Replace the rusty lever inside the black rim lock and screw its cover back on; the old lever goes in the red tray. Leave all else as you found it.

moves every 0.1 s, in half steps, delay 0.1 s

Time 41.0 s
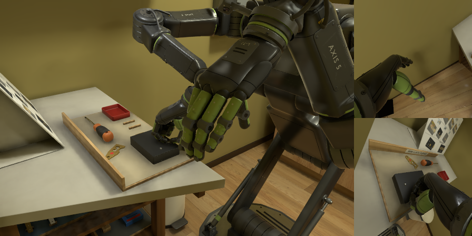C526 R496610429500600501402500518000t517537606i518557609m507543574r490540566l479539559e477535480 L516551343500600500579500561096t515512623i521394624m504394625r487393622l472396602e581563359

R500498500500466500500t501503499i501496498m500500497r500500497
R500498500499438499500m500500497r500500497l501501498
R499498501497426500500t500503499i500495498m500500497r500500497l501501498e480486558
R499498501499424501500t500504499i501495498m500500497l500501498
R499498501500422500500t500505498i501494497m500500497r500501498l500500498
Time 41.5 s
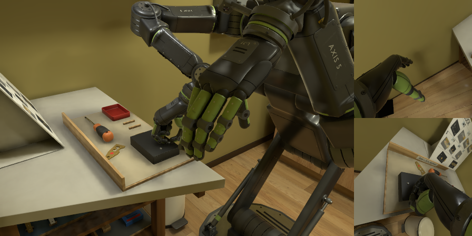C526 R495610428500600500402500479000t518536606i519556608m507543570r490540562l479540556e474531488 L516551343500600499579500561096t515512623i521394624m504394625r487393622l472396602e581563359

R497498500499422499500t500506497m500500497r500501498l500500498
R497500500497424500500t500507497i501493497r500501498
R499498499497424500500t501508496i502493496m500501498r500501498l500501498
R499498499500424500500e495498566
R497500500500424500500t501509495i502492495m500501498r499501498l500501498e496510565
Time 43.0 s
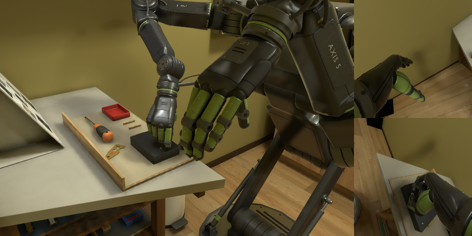C526 R495610428500600501474501403003t518533607i521558608m507545564r490542557l478542552e471529515 L516551343500600499579500561096t515512623i521394624m504394625r487393622l472396602e581562359

R504498504501596501500m500499506r500500504l501499503
R505498503503596503500i498502500m500499507r500499503l500500503e506526411
R505498503501594501500i498501500m500500506r500500502l501499504
R505498503501594501500m500500504r500500502l501499504
R505498503503596500500i499500500r500500502e523510412
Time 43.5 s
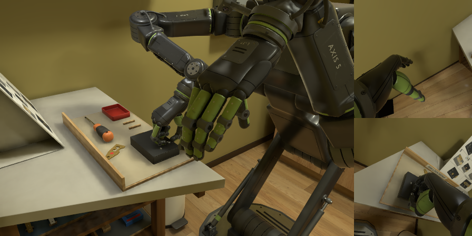C526 R495610428501600500409501460004t518533606i519561608m507543571r490541561l478541556e472539497 L516551343500600499579500561096t515512623i521394624m504394625r487393622l472396602e581563359

R507498502504588502500r500500502l500499502e528476408
R504496502503556503500r500500502e519470440
hold
Rm500500501
Rt499504500i500495500r500499502
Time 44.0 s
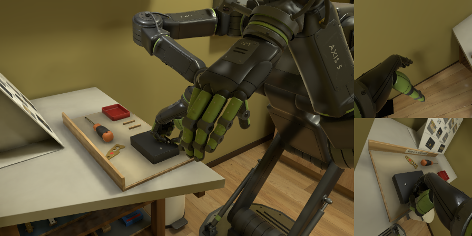C526 R496610428500600500402500519004t518533606i518561608m507543573r490542564l478539559e476538481 L516551343500600500579500561096t515512623i521394624m504394625r487393622l472396602e581562359

Re502494496
Rt500504501i501495500
Rt500500501i500495500e502492496
Rt500499500i500498499
Rt501501498i501497497m500500498r500500498l501501499
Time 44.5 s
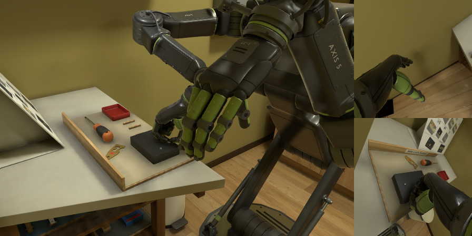C526 R496609429500600500402500519000t517537607i519556609m507543574r490541566l478539559e477536481 L516551343500600500579500561096t515512623i521394624m504394625r487393622l472396602e581563359

Rm500500497r500500497l501501498
Rt501503498i501495498m500500497e502492496
R503498500500498500500t500503499m500500497r500500497l500500498
R503498500500496500500l500500498
R503500500500492500500m500500498r500501498
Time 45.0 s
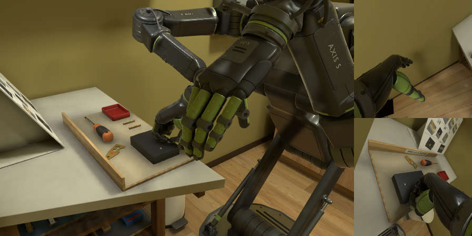C526 R496609429500600501402500518000t518536605i519555608m507544571r490541563l479540557e477535480 L516551343500600499579500561096t515512623i521394624m504394625r487393622l472396602e581562359

R501500501500466500500t501504498i501494497m500500498r500501498l500501498e492484518
R500500500499438499500m500500498r500501498
R500500500499424499500t501505498i501493497m500500498r500501498e483482553
R499500499499422501500t501506497m500501498r500501498l500500499
R499500499499422501500i502492496m500501498l500500498
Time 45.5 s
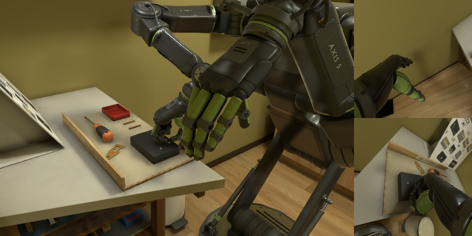C526 R495609429501600501402501479000t518536606i519555608m507544568r490542560l478541554e474530488 L516551343500600499579500561096t515512623i521394624m504394625r487393622l472396602e581562359

R499500499500422500500t501508496i502492495m500501498r500500498
R500500497499422499500
R500500497499422499500t501509496i501491495m500500498r500501498l500501499
R500498497499424501500e495506569
R500498497499424501500e496516565
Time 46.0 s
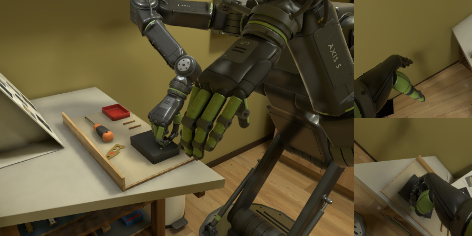C526 R495610428501600501442501419000t517536606i520555608m507545565r490542557l478541552e471525506 L516551343500600499579500561096t515512623i521394624m504394625r487393622l472396602e581562359

R501500499499424499500e500506545
R503500497499430499500
R501498499497454500500e503474497
R501498499499482501500t502507497i500493496m500500499l500500499
Rt501503499i500497499l500500499
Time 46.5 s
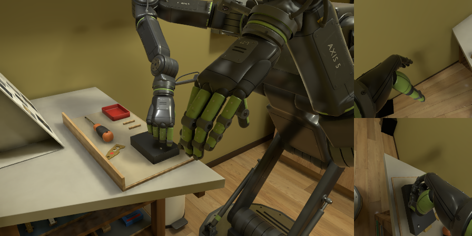C526 R495610428501600501501501400000t517536606i521554608m507545564r490543557l478542552e472523515 L516551343500600499579500561096t515512623i521394624m504394625r487393622l472396602e581562359

R500500500500506500500t500499500i500501500m500500501l500500501
R501502501501536499500t500497500i500504500m500500501l500500501
R501502504503570500500t499496500i500505500
R500500506501588501500t500497500
R500496506500594503500t500499500i499504500m500499503r500499502l501499502
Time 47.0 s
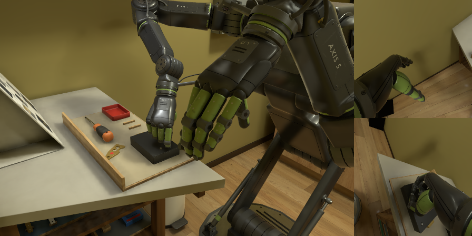C526 R495610428501600501477502403003t517533606i521557608m507545564r490543556l477542552e471530516 L516551343500600499579500561096t515512623i521394624m504394625r487393622l472396602e581562359

R501496504500596503500t500501500m500499505r500498503l501498503
R504498502501596501500i498502500m500500506r500499502l500499502e506528414
R505500503501596501500t500501500m499500506r500497504l501498503
R505498503501596501500i498500500r500497504l501498503
R505498503501594501500i499500500m500500503e524502406
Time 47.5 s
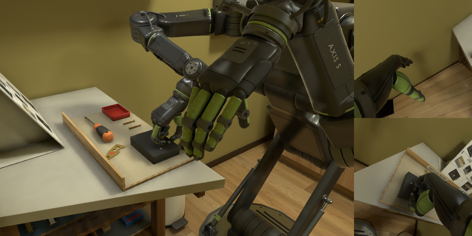C526 R495610428501600500410501457004t517533606i519561608m507544571r490541560l478540555e472540499 L516551343500600499579500561096t515512623i521394624m504394625r487393622l472396602e581562359

R507498502504592502500r500500502l501500502e525468405
R504496502503564503500t501500500m500500501e519464435
R501496501501526501500r500501501l500501501
Rr500501501
Rr500501501l500500501
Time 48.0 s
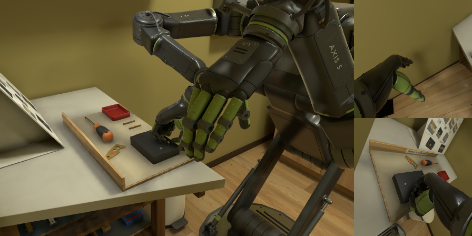C526 R496610428500600500402500519004t518533606i518561608m506544574r490539564l479539558e476537481 L516551343500600500579500561096t515512623i521394624m504394625r487393622l472396602e581563359

Rt500503500i500496500m500500501r500501502l500500501
Rt500505500i500495500l500500501
R501498501499500501500i501495500e500488497
Ri501495500e500486497
R500498503t500498500i500498499
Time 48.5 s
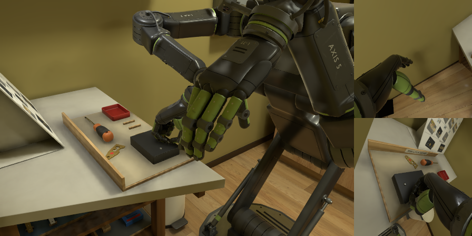C526 R496610429500600500402500519000t518537606i518557608m506543574r490541566l479539559e477536481 L516551343500600499579500561096t515512623i521394624m504394625r487393622l472396602e581563359

Rt500501498i500496497m500500498r500500499l500500499
R500500503500498500500m500500497r500500497l500501498e500488494
R501498501500496500500t501503498i501496498m500500497l501500497e502484496
R501498501500494500500m500500497r500500497l501501498
R501498501500472500500l500500498
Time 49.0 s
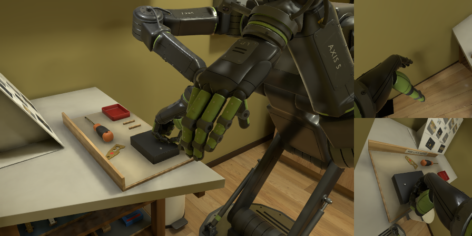C526 R496610429500600500402500518000t518536605i519556608m506544572r491541564l479539557e477533480 L516551343500600500579500561096t515512623i521394624m504394625r487393622l472396602e581563359

R499498501500442500500t500504499m500500498r499501498
R497498500499426501500i501495498m500500498r499501498l500500498e480486556
R497498500499424501500t500505498i501494497m500500497l500501498
R497498500500424500500t501506498i501494497r500501498
R497500500500424500500t501507497i501493496m500501498l500501499
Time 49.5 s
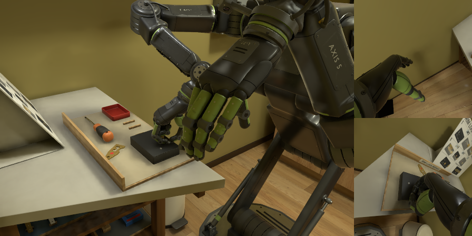C526 R495609429500600500406500467000t518536606i519555608m506544568r490541560l478540555e473529490 L516551343500600500579500561096t515512623i521394624m504394625r487393622l472396602e581563359

R499498499497424500500m500501498r500501498l500501499
R499498499497424500500t500508496i501492495r500500498l500501498
R499498499500422500500e493504576
R497498500500424500500t501509496i502491495m500500498r500501498e496516571
R497500500499424499500e500506551
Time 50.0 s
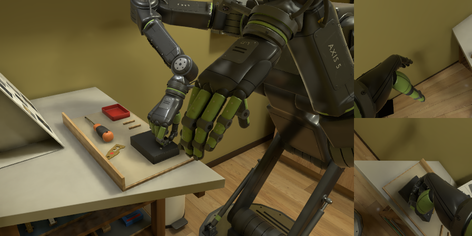C526 R495610428500600501452501412000t518536606i519555608m506545565r490542558l478542552e471526509 L516551343500600500579500561096t515512623i521394624m504394625r487393622l472396602e581563359

R499500499497426500500
R500498497497450500500
R499498499500480500500t500508496i501492495m500500499r500500499l500500499
Rt500503498i500497498
R499498499500506500500t500499500i500501500m500500501r500500501l500500501
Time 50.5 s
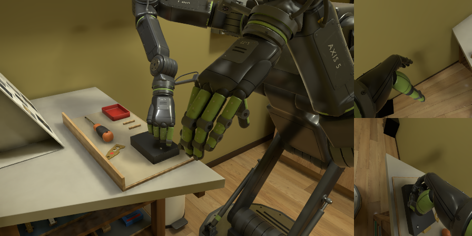C526 R495610428500600500503500400000t519536606i520555608m506545563r490543556l478542552e472521514 L516551343500600499579500561096t515512623i521394624m504394625r487393622l472396602e581563359

R500500503501536499500t500497500i500503500m500500501r500500501l500500501
R500502506501572499500t500496500i500505500
R500500506501590501500t500498500i500506500m500500501
R501498504500594503500m500499502r500499501l501500501
R503498503500596500500t499501500i499502500m500499505r500498504l501499503
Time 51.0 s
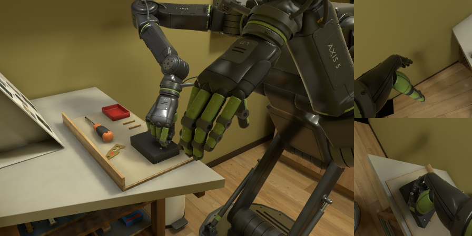C526 R495610428500600501460501408004t519532606i520559608m506545564r490543557l477542552e471532515 L516551343500600499579500561096t515512623i521394624m504394625r487393622l472396602e581563359

R504498502500596500500m500500506r500500504
R505500503501594501500i499500500m500500506r500500504l501498505
R505500503503594500500m500500505r500500503l500500503
R505500503503594500500l500500502e522512411
R508498503503592500500r500500502l500500502e527472404
